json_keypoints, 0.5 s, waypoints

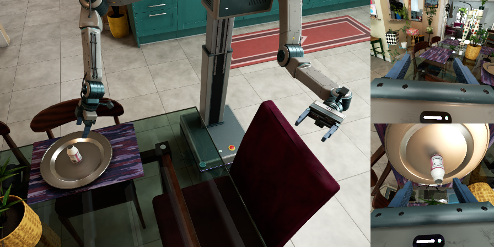R 330 -830 174, 9 -48 -87, 98 20 -1, 80. L 781 -53 384, 44 -90 0, -90 -44 0, 85. Camera 1211 -626 1058, -64 20 -74, 30 95 -1
{"right": {"points": [318.9, -772.4, 278.8, 281.4, -840.2, 174.4, 379.2, -819.7, 173.8]}, "left": {"points": [728.2, 55.0, 384.2, 733.6, -75.9, 383.7, 828.2, -29.7, 383.7]}}

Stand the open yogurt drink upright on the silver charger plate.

{"right": {"points": [318.4, -772.3, 279.0, 280.6, -840.1, 174.7, 378.5, -820.1, 174.1]}, "left": {"points": [727.2, 54.9, 384.5, 732.6, -76.0, 384.3, 827.2, -29.9, 384.4]}}
